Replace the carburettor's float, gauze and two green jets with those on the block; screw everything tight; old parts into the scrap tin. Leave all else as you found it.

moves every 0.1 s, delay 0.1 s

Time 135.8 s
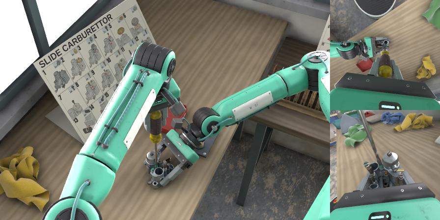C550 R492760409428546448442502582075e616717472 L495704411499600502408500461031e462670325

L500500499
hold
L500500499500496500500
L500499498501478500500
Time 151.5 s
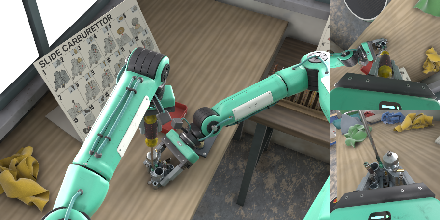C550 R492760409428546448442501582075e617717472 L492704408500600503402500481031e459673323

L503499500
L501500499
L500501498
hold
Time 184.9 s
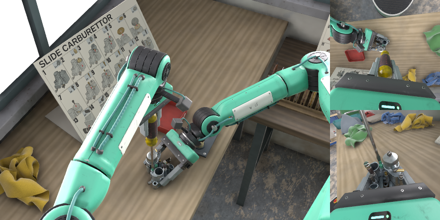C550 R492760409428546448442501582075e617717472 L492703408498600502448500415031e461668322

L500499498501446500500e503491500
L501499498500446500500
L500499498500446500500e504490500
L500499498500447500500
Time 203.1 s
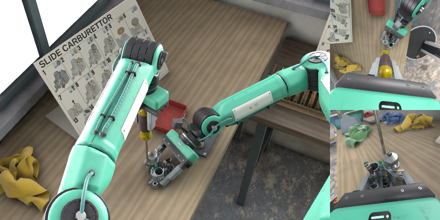C550 R492760409428546448442501582075e617717472 L489701410497600498565500424031e465657322

L500499499500552500500e496511502
L500500499500552500500
L500499499500552500500e496511501
L500500499500552500500
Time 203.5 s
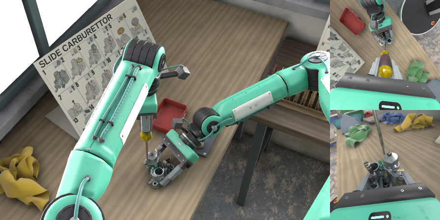C550 R492760409428546448442501582075e617717472 L489701410497600500493500400031e463662322

L501500499500553500500e496511501
L501500498500553500500
L500499498500552500500e496511500
L500500498500552500500
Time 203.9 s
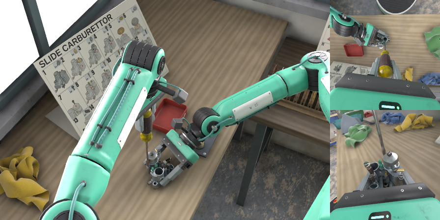C550 R492760409428546448442501582075e617717472 L489701410498600503424500435031e461667322

L501500499500549500500e498509502
L501500499500531500500
L501500499
L501500499
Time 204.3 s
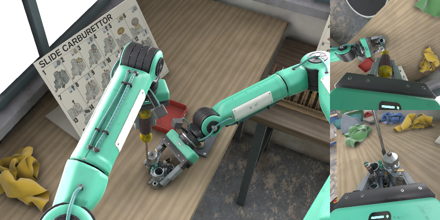C550 R492760409428546448442501582075e617717472 L489702410499600504403500477031e460669322

L502500499500500500500
L503499500
L503500500
L501501499
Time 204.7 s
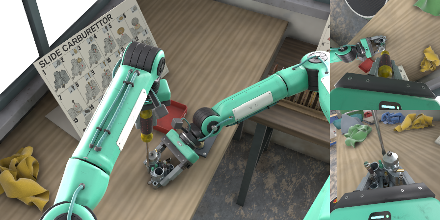C550 R492760409428546448442501582075e617717472 L490702411498600503403499477031e461669323

L499501498
L499500497
hold
hold
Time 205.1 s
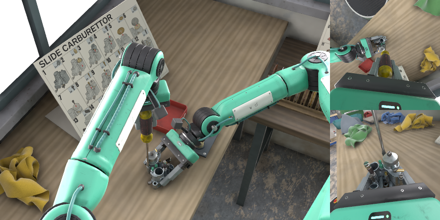C550 R492760409428546448442502582075e617717472 L489702410499600504403500477031e460669323

hold
L500499499500478500500
L499499498500455500500e502494500
L499499498501447500500
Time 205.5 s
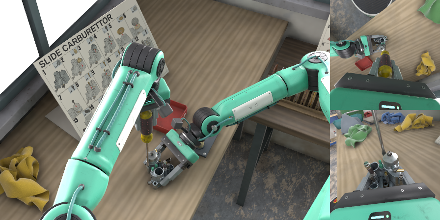C550 R492760409428546448442501582075e617717472 L489702410498600503415500447031e461668323

L500499498501447500500e503491499
L500499498500446500500
L500499498500446500500e505490501
L500499498500447500500
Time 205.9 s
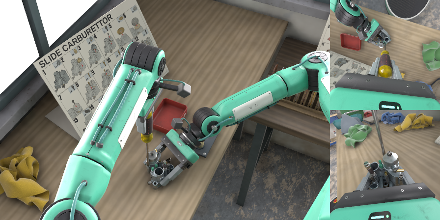C550 R492760409428546448442501582075e617717472 L489702410497600501480500402031e462664322

L500499498500447500500e505490501
L500499498500446501500
L501499498500446501500e505490501
L500499498500446501500
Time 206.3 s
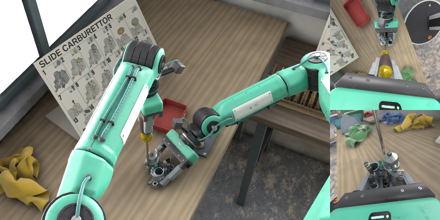C550 R492760409428546448442502582075e616717472 L489702410497600499557500417031e464659322

L500499498500446500500e505490500
L500499498500447500500
L501499498500447501500e506489499
L501499498500446501500
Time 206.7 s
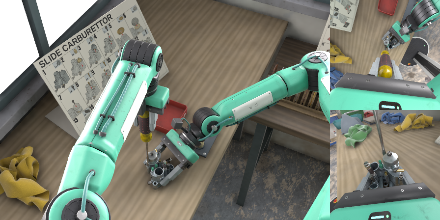C550 R492760409428546448442502582075e617717472 L489702410500600497599500484031e466654321

L501498498500451501500e505490499
L500495498500473501500
L500493498500499500500
L500494498500525500500
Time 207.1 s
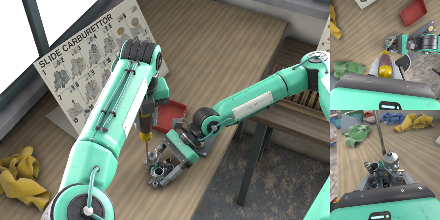C550 R492760409428546448442501582075e616717472 L489701410501600497597500524031e467651321

L500497498500543500500e497510504
L499499498500551500500
L499498499500553500500e496511504
L500499499500552500500
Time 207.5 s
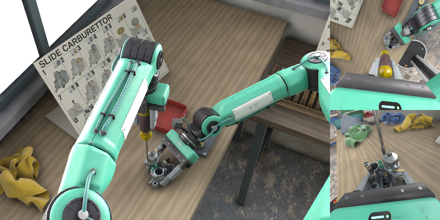C550 R492760409428546448442501582075e617717472 L489700410499600498589500455031e465656321

L501499499500552500500e496511503
L500499498500552500500
L500499498500552500500e496511502
L500500499500553500500
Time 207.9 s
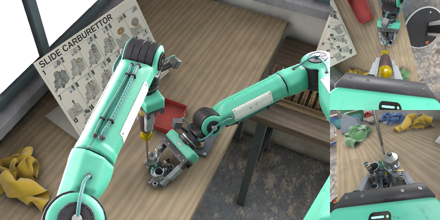C550 R492760409428546448442501582075e617717472 L489701410497600499532500405031e463660322

L500500499500553500500e496511501
L500500499500552500500
L500499499500552500500
L500500498500552500500e496511501
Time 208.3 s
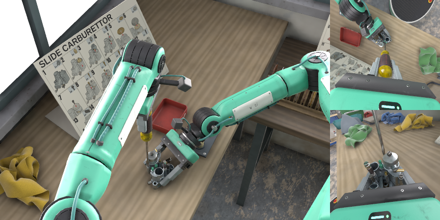C550 R492760409428546448442501582075e617717472 L489701410497600501455500411031e462665323

L501500498501552500500
L501500499501553500500e497510501
L500500499500549500500
L500500499500531500500
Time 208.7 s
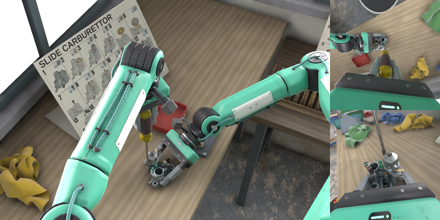C550 R492760409428546448442501582075e617717472 L489701410499600504405500467031e460669322

L501500498
L502500499
L502499500500500500500
L503499500
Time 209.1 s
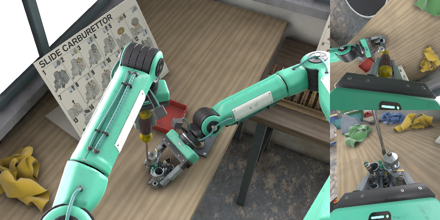C550 R492760409428546448442502582075e617717472 L489702410499600504403500477031e460670323

L502500500
L501501498
L499502498
hold
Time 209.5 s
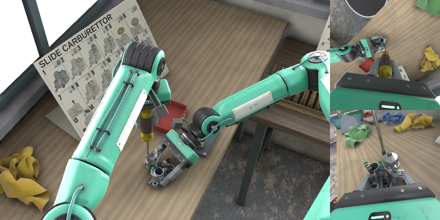C550 R492760409428546448442501582075e616717472 L490702410499600504403500477031e460670323

L499502498
hold
hold
L500500499
L500498499
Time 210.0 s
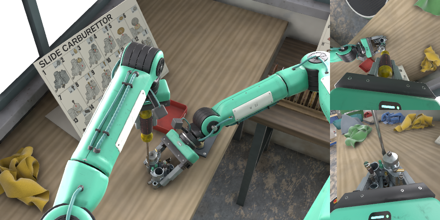C550 R492760409428546448442501582075e617717472 L489702410499600504403500477031e460670323

hold
hold
L501499498
L500500498
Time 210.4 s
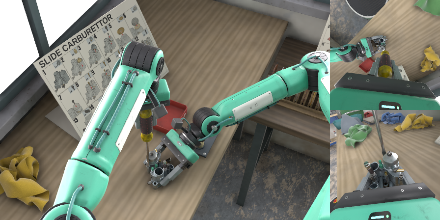C550 R492760409428546448442501582075e617717472 L489702411499600504403500477031e460670323

L499500497
L498500497
L498500496
L498500497
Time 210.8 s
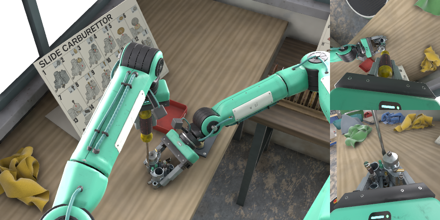C550 R492760409428546448442501582075e617717472 L489702410500600504403501477031e460670322

L500501498
L501501499
hold
hold
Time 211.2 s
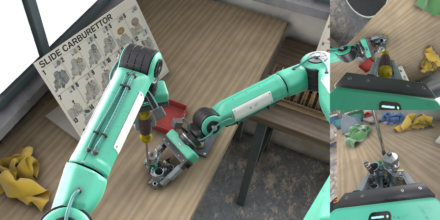C550 R492760409428546448442501582075e617717472 L489702410500600504403500477031e460671323

hold
L500499499500478500500e502494500
L500499499500455500500
L501499498500447500500e504490501
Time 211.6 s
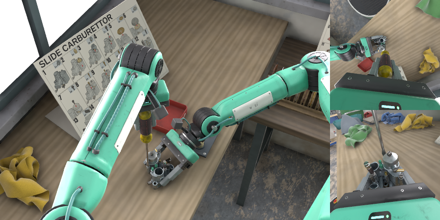C550 R492760409428546448442501582075e617717472 L489702410499600504410501456031e460668322

L501499498500447500500
L500499498500447500500e504491501
L500499498500446500500
L500499498500446500500e504492501
